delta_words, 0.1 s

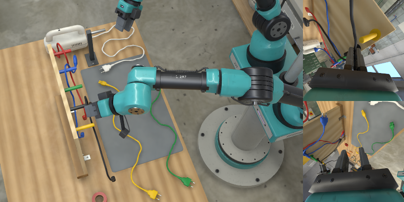R -39 1373 1025, -30 77 -56, 64 60 48, 30. L -133 1269 605, -80 59 7, -52 -64 -57, 5. Camera 1676, 5 89 45, 100 -5 0

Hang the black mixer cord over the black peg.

R right 0 L left 24 down 3 near 10 tipnear 2 close 5
